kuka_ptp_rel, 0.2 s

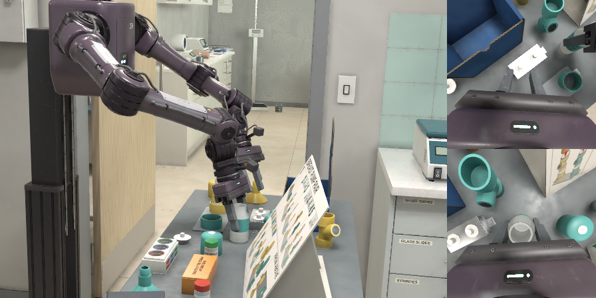R joints 59 44 -87 87 -58 -37 -35, 531 -229 910, 31 -11 -94, -35 -93 0, 49. L joints 53 23 -76 85 -46 -36 -97, 542 -37 957, 39 -34 -86, -65 -76 0, 34. Torso joints 890. Base. Camera 750 -1809 1471, -16 96 -22, 98 18 3

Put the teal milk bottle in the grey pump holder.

R: PTP_REL {A1 0.64, A2 0.53, A3 0.72, A4 1.40, A5 -1.93, A6 -0.07, A7 1.26}
R: GRIP(43.8)
